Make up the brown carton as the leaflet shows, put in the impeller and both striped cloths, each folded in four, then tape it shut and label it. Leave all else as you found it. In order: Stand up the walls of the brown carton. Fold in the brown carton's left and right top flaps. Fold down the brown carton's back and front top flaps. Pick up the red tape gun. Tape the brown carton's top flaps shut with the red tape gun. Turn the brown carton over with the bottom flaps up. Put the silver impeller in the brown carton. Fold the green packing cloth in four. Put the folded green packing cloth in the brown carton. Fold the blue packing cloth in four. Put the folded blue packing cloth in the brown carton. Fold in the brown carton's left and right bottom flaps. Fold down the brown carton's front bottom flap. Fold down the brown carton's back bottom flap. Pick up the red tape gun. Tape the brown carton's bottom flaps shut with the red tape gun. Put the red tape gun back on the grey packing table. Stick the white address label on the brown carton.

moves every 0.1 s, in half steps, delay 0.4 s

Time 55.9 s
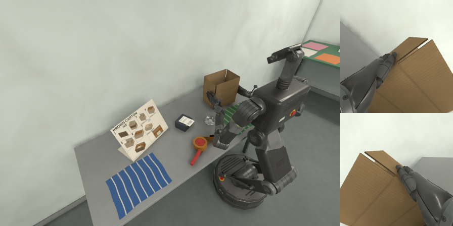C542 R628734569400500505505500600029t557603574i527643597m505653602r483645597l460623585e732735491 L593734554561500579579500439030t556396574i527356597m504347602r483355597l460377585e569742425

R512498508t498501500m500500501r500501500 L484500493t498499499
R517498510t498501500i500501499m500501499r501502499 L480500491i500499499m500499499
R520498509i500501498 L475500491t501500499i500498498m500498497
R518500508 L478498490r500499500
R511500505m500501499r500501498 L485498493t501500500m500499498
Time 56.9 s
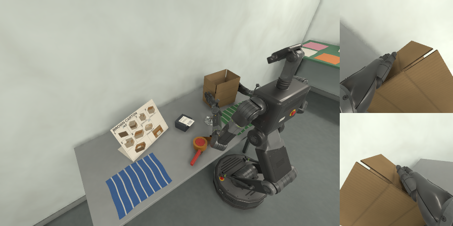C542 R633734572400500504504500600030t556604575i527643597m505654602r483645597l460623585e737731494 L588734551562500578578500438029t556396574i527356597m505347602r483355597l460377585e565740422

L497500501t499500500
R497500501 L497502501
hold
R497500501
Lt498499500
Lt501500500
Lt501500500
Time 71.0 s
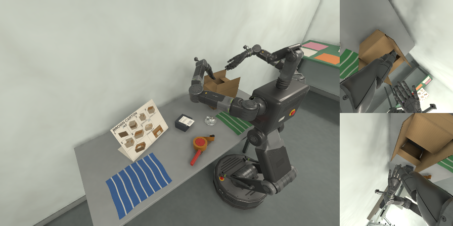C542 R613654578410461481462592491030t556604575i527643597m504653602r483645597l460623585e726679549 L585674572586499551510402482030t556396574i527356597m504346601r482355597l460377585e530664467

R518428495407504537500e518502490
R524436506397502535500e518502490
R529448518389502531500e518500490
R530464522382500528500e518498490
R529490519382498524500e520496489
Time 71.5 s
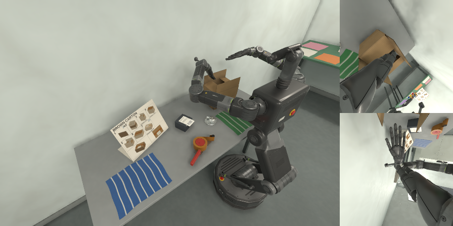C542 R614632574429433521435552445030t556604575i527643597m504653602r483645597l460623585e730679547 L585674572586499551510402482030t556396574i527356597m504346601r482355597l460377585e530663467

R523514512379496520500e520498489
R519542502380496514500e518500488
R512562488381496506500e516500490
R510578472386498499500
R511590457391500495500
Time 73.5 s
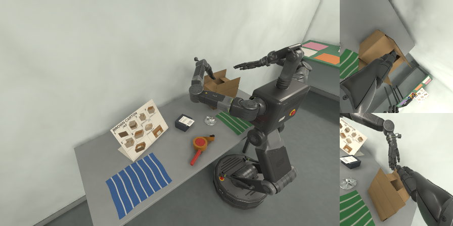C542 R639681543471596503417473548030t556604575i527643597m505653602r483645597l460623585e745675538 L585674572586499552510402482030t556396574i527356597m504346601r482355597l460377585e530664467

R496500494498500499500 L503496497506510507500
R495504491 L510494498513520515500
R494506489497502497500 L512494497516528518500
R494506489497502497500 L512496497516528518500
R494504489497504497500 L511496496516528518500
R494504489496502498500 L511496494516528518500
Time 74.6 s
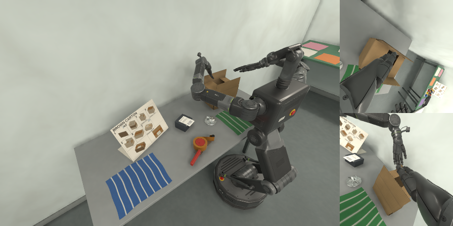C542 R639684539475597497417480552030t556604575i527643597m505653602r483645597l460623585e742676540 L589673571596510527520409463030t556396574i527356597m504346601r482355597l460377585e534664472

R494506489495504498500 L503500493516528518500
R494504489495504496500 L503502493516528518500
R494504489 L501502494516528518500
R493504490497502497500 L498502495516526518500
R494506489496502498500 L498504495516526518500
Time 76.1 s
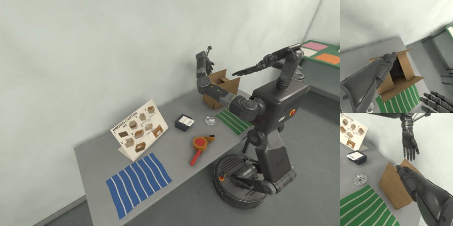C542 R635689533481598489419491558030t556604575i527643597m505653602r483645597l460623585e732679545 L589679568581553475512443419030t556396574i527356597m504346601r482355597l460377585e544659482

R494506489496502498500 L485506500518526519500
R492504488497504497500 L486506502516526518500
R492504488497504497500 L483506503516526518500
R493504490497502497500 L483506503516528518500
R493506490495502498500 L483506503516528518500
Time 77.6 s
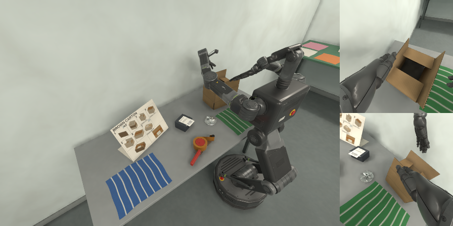C542 R629696527490596475424509565030t556604575i527643597m505653602r483645597l460623585e719682551 L579688572533588465483469407030t556396574i527356597m504346601r482355597l460377585e556655490

R489506495 L506506501e505492504
L499496497500498500500
hold
hold
hold
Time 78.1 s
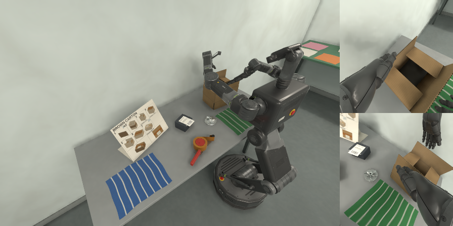C542 R621702525496593463430524568030t556604575i527643597m505653602r483645597l460623585e707685553 L584695575536587466502463407030t556396574i527356597m504346601r482355597l460377585e559657492

R497498503 L501502492
R493500510 L503508488
R490502513500498500500 L505510485
R488504512 L505510485
R490502513502500501500 L506504481
R491502516504500502500 L509502475
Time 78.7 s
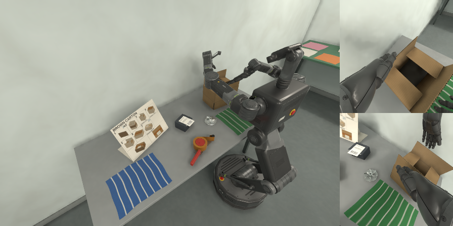C542 R621702525496593463430524568030t556604575i527643597m505653602r483645597l460623585e707685553 L584695575537587466502463407030t556396574i527356597m504346601r482355597l460377585e558656491

R491502516505500502500 L510498472
R490504517505500502500 L511498470
R490504517505500502500 L511498470i501502502l500499499
R490504517505500502500 L511500470i501503503l500499499
R491506516507502503500m499502498r499501499 L511504470i501504505m501501501l500500499e480498487
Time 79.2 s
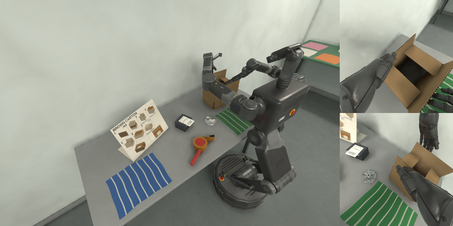C542 R619703529496593464430523567029t556604575i527643597m505653602r483645598l460623585e706686553 L586697572536587466503463407030t556396574i526356596m504346601r482355597l460377585e553658488

R490512517507502503500r498502497 L516508470
R491516520507500503500m497505495 L518512469496502498500r502503504
R489520524508500501500m496506494r497505495 L524514467i499501501m504504506l502503505
R489522526506500501500m495509491 L525516465i499499499m505508511r504504506l502504505
R486526527504502500500m494511488r496507493 L525518463m506513517l501504504
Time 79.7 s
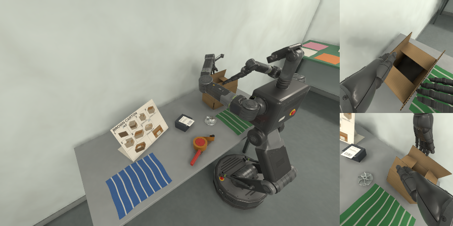C542 R617704533493595469429517568027t556604575i527643597m506649607r484642601l460623585e707686553 L588697566536588468504464407032t556396574i527356596m502343597r481352594l459374580e547658484

R485532528503502499500m494514485r494511489 L527520464m506511516r506509513
R484536530503502499500m493517483r493514486 L532526464i500500499m507518524r507512517l501506507
R497500501500500500500i499500500m493521480r492517483 L497498503500500500500m508520527r508514520l502508509
Rm492523477r492518480 L499496506498502499500m509523530r509516523l503509511
R496492505i500501500m491523476r492519478 Lm509523527r509517522l503509510
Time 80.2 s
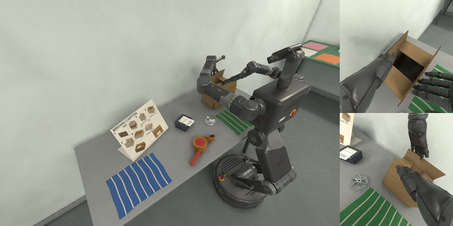C542 R615706536487597479428506569022t556604575i527643597m509639615r486633609l460623585e709688552 L588698563536589471507466406035t556396574i527357597m499336586r478345582l459372578e543658481

Rm495520477 Lm510518519r508514515l501505505
Rm496520475r498513483 Lm510518518r508515515l500505505
Rm496520474r499513481 Lm511518518r508516515
Rm497520472r499513481 Lm511518518r508516515
Rm498519474r500513482 Lm511519518l499503504
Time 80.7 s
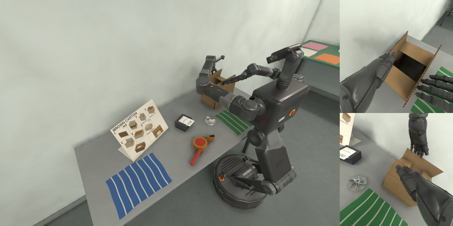C542 R615708535486597482428503569025t556604575i527643597m503644611r480640602l460623585e710690551 L585698564535590475511469406032t556396574i527357597m500342596r480352594l461379586e542658480

Rm499519472r501512482 Lm512519518
Rm500519470 Lm512520519
R492488512m501519470r502509485 L525506483m513521519r509515514
R494488508m501519469r503509485 L524506485l498502502
R495486506m502519469 L522504486m513522520r509515514l498501501
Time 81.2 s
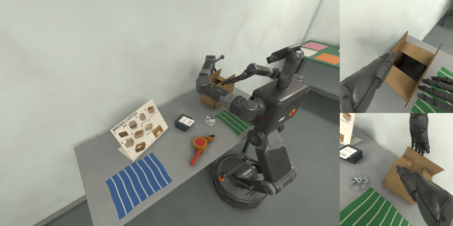C542 R616709534487597480428505569027t556604575i527644597m501648608r479646595l460623585e710690551 L584697565534591475512470406031t556396574i527357597m502344598r481355596l462381588e542657480

R495486506m503519468r504508486 L521504487m513522519l497500500
R495484506 L520504489m513523519
R496486505m502517470r503506489 L518504488m512522519l496499499
R499484502m501517470r501506490 L516496490r506513512l496498498
R503484497m500516471r500505491 L514486493m509521518r504512511l496496496
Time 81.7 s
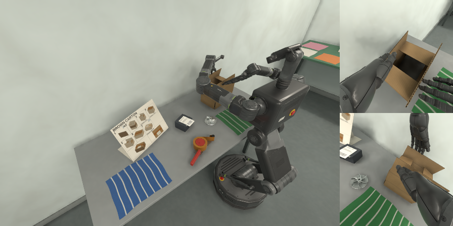C542 R617709534488597479428506570029t556604575i527644597m502651605r480649592l460623585e710690551 L584697565534591475513469406030t556396574i527357597m503345600r483356598l462382590e542657480

R505482494m499515473r499504493 L511478494m508520516l497496495
R507484490m498513477r498503493 L509478495r502508507l500498497
R507486490m497513477r498501497 L505476498m507515511r502506505l502500499
R508488488m497511480r498499501 L503476499m506513509r501503502l502500500
R505490494m496509483r499495508 L503482499m505511508r500501501l502501501
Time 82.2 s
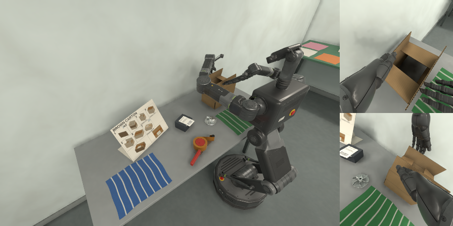C542 R618708532488597480428505569031t556604575i527644597m506655599r484652589l460623585e711689551 L584695566535590474511469406028t556396574i527357597m508350605r487360602l458379587e544656481

Rm495506487r500494510 Lr499500500l500498497
Rm495504492 Lm502509507r498499499
Rm496502496r500496506 L503498493m501507506r494494495l499496495
Rm496501498r500497505 Lm500505505r494492492
R500496500m497501499 Lm500505504r496494493
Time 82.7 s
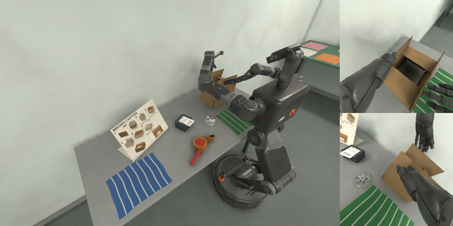C542 R620706529487597480427504569035t556604575i527644597m506664587r482652587l460623585e711689551 L584690567535589472509467406025t556396574i527357597m512356610r489364607l461381590e546654483

Rm498500500 Lm499503502
Rm499500500 Lm498502501r500498498
Rm499500501 Lm498501501r500499499
Rm499499501 Lm498499499
Rm500499502 Lm497500501
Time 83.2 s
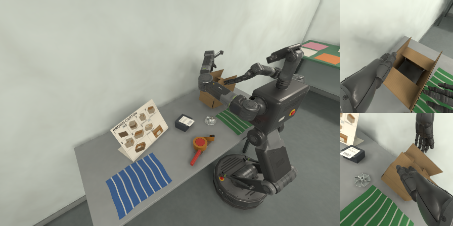C542 R620706529487597481427504569034t556604575i527644597m503662589r482646597l460623585e711689551 L584690567535589472508467406026t556396574i527357597m510354610r483357599l461380589e546654483

Rm500499502
Rm500500501 Lm498501501
Rm500498502 Lm500499498
Rm500497504 Lm501498497
Rm500497504 Lm501500499
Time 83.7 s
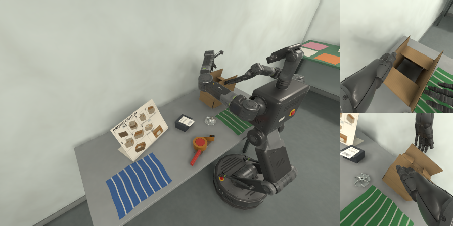C542 R620706529487597481428504569032t556604575i527644597m503658595r482645598l460623585e711688551 L584690567535589471508467406027t556396574i527357597m505351607r483355597l461380589e547654483

Rm500498502 Lm501500500
R499498497 Lm501498499
Lm501497498
Lm500499498
hold
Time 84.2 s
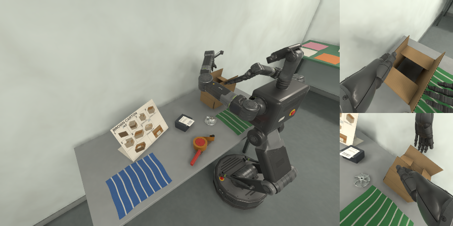C542 R620706529486597481428504569030t556604575i527644597m504655601r482645598l460623585e711688551 L584690567535589471507466406028t556396574i527357597m504349604r483355597l461380588e547654483

hold
Lm500501500
Lm500501500
R501498498500498500500 L502498496504504502500m500496495
R503494497495496496500 L505500494512514508500
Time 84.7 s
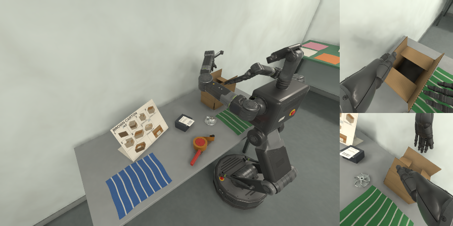C542 R620706530486597481428504569029t556604575i527644597m504653602r482645598l460623585e711688551 L584690567535589471507466406028t556396574i527357597m504349605r483355597l460379588e547654483

R505492498492494494500 L509502491519522515500
R503490497490492493500 L509502491523524517500
R503490499490492493500 L508502493523524517500e485496489
R504490500490492493500 L507502494523526517500m500501500e484498486
R504490500490492493500 L506500496522526519500m500497496e489498491
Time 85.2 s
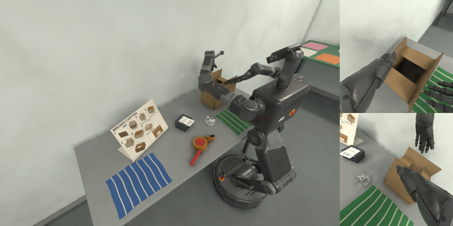C542 R620706530487597480427505568029t556604575i527644597m504653602r482645598l460623585e712688551 L585690567533590472505469405028t556396574i527357597m504350607r483355597l460379588e546654483

R504490500490492493500 L505500498523526517500
R504492500490492493500 L504502500523524517500
R504490500490492493500 L504500502523524517500l500501501
R502492501492494494500 L504504502521526512500l500498497
R501494498 L502512501519526502500
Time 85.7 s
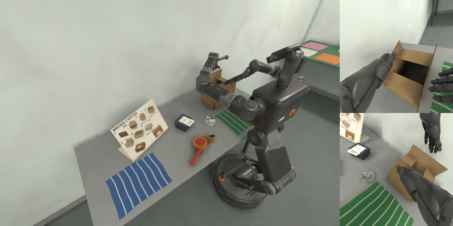C542 R622704530495595471423515562030t556604575i527644597m504653602r482645598l460623585e712686552 L586691566514598486487487402027t556396574i527357597m504352608r483355597l460379588e542654479

L502520501516526494500m500501500
R499498497500500500500 L504524502516526490500m500497496
L503524503516528488500
L505526504516528488500
L504526506516526490500e496546494
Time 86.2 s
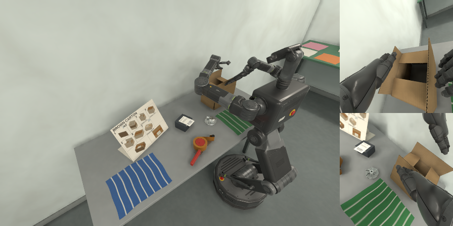C542 R623702530501593463421523557030t556604575i527644597m504653602r482645598l460623585e711685552 L587693568502600502467503406028t556396574i527357596m504350606r483355597l461380589e539657477

L506526507516526490500e500542496
L507524510518526490500
L508526510518528488500
L510526511516528488500
L510526511516528490500
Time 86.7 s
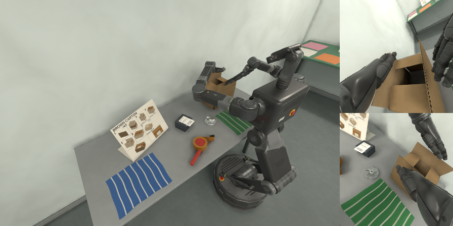C542 R623702530501593463421523557030t556604575i527644597m504653602r482645598l460623585e711685552 L588699570512598514447518417028t556396574i527357596m504350606r483355597l461379588e536669474

L510526511513522491500
L506532507510514493500
L504536502504506495500
L501540498503502497500
L501540498503502497500
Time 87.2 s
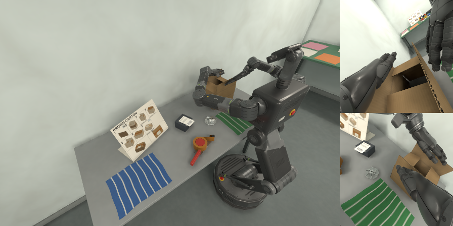C542 R623702530501593463421523557030t556604575i527644597m504653602r482645598l460623585e711685552 L590706573525594523433534435028t556396574i527357596m504350606r483355597l461379588e539680475

L501540498503502497500
L502540501503502497500
L502540501l500501501
L503538499503502497500l499498497e509520500
L503538499502502496500
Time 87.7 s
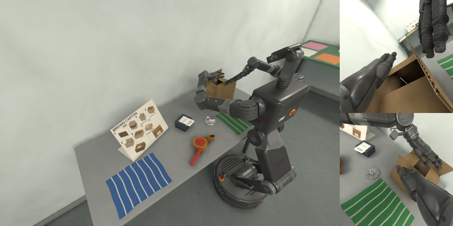C542 R623702530501593463421523557030t556604575i527644597m504653602r482645598l460623585e711685552 L592715575531592526430540441028t556396574i527357596m504350606r483355597l461379588e542689475

L501532498502502496500
L501518498
hold
hold
hold
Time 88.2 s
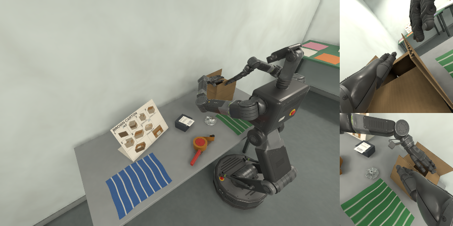C542 R623702530501593463421523557030t556604575i527644597m504653602r482645598l460623585e711685552 L592725575534590527430543443028t556396574i527357596m504350606r483355597l461380589e544694475

L501510498
L501524498
L503534499501500498500
L503532499
L503524499
L501518498m500497495
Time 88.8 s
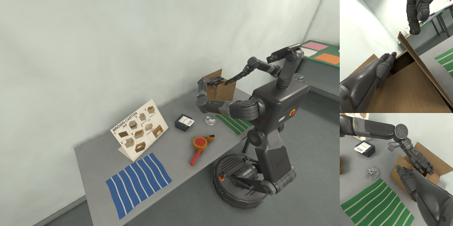C542 R623702530501593463421523557030t556604575i527644597m504653602r482645598l460623585e711685552 L592728576534590527430544444028t556396574i527357596m504350606r483355597l460379588e546696475

L499512497t499500500
L499510497502500501500m500497495
L499510497t501500500m500497494
L501510498t502501500m500497494l500501501
Lt502500500m500499497l500498497
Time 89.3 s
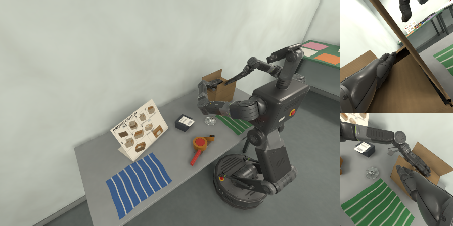C542 R623702530501593463421523557030t556604575i527644597m504653602r482645598l460623585e711685552 L593735576535589527430545444028t556396574i527357596m504349606r483355597l460379588e548700475

L499502497t499499500i500501501m500499500
Li500501502m500500502
Lm500501502
Lt499500501
L501500498t501501501i500500501
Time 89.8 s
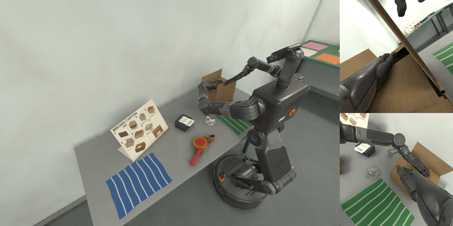C542 R623702530501593463421523557030t556604575i527644597m504653602r482645598l460623585e711685552 L593738576535589528430545444030t556397574i527357596m504346600r483355597l461381590e549702475

L501504498
L501506498t499500500i500499499
Lt501500500i500502503
Lt500500499i500503503
hold
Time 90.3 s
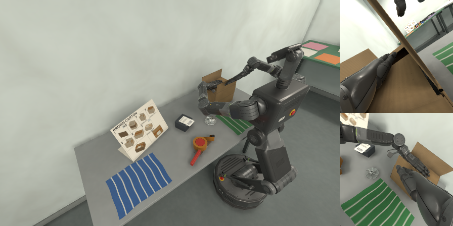C542 R623702530501593463421523557030t556604575i527644597m504653602r482645598l460623585e711685552 L593738576535589528430545444030t556396575i527357597m504346602r483355597l461379588e549702475

Li500501500
Lt499499500i500499498
L499500497i501498498
L499502497i501499499
L499504497t500500501
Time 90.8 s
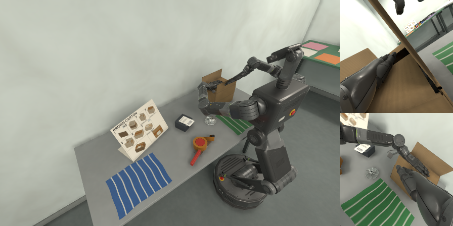C542 R623702530501593463421523557030t556604575i527644597m504653602r482645598l460623585e711685552 L593739576535589528430545444029t555396574i527358599m504346602r483355597l461379588e550702475

L499502497t501501500i500501500
Lt501501500m500501501
Li499501501
Lt498499500i499500501
hold
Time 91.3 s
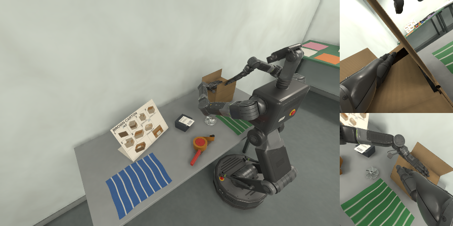C542 R623702530501593463421523557030t556604575i527644597m504653602r482645598l460623585e711685552 L593739576535589528430545444030t555396574i527356596m504346601r483355597l461379588e550702475

L499502497t498499500m500501502
L499504497t501501500m500502502l500501501
Lt501500500m500501501l499498497
Lm500502502
Lm500502502
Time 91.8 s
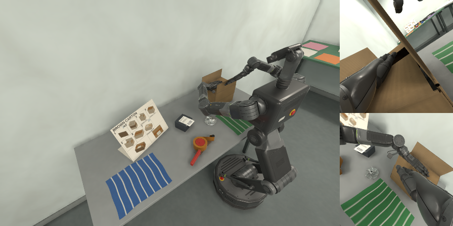C542 R623702530501593463421523557030t556604575i527644597m504653602r482645598l460623585e711685552 L593739576535589528430545444030t555396574i527356596m504346601r483355597l461379588e550702475

hold
hold
L501502498t501500500
L501504498
Lt499500500
L499504497t497499500
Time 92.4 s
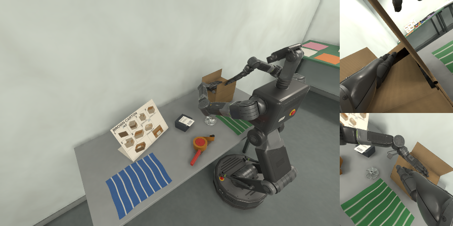C542 R623702530501593463421523557030t556604575i527644597m504653602r482645598l460623585e711685552 L593740576535589528430545444030t556396574i526356597m504347602r483355597l460379588e550703475

R499498497 Lt496499500
Lt499500500
hold
R498498499
R496498505 Lt502501500
R491498509
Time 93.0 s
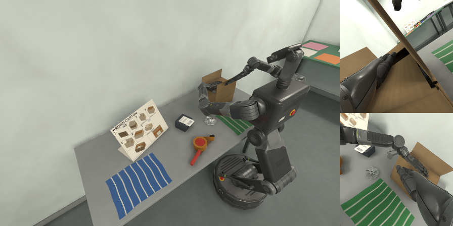C542 R623702530501593463421523557030t556604575i527644597m504653602r482645598l460623585e711685552 L593740576534590528430544444029t554395574i526357597m504347602r483355597l460379588e550703475

R491498511 Lt502501500
R491498511 Lt503501500
R491500509502500501500 Ll500501501
R491500509504500502500 Ll500498497
R492500507r500497502 Lt499499500
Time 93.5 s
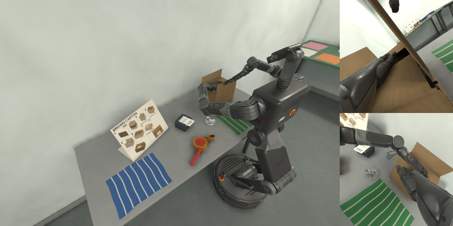C542 R622702531501593463421523557030t556604575i527644597m504653602r482645598l460623585e710685552 L593740576534590528430544444030t556397574i526357597m505347602r483355597l460379588e550703475

R491500509503500503500r500498502
R491500509m500501500r500501498 Lt497499500
R491502509504500502500m500502498 Lt496499501
R491504511504500502500m500503497 L502502496t496499501
R491504511505500502500m500504495
